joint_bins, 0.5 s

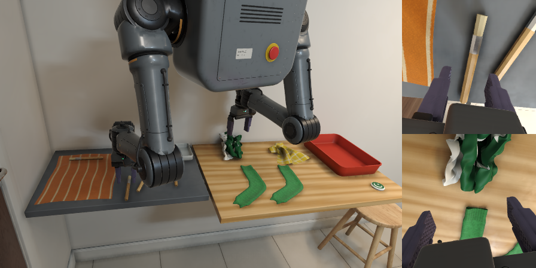R joints -30 -1 6 130 16 -100 -21, 250 -302 160, 0 0 -100, 0 -100 0, 94. L joints -28 2 1 112 -19 -83 -6, 258 238 52, 0 0 -100, -40 -91 0, 45. Torso joints 664. Base. Camera -581 484 687, 74 -51 -45, -54 -84 8

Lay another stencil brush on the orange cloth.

128 128 128 128 128 128 128 255 149 141 110 94 128 143 148 22 128 128 128 128
